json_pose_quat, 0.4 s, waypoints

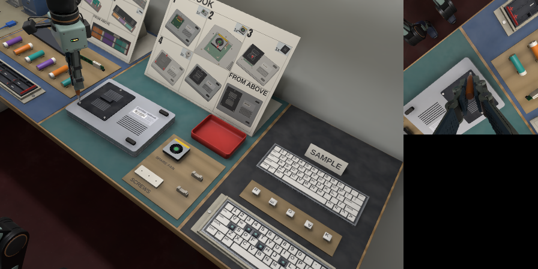R 462 82 110, -2 1 -100, 35 94 0, 11. Base. Camera 21 -596 739, 59 35 -73, 59 -80 9
{"arm": {"position": [0.462, 0.082, 0.110], "rotation": [0.012, -0.178, -0.984, -0.001], "gripper": 0.011}, "base": [0.000, 0.000, 0.000]}

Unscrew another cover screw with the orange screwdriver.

{"arm": {"position": [0.461, 0.081, 0.115], "rotation": [0.012, -0.035, -0.999, 0.000], "gripper": 0.006}}
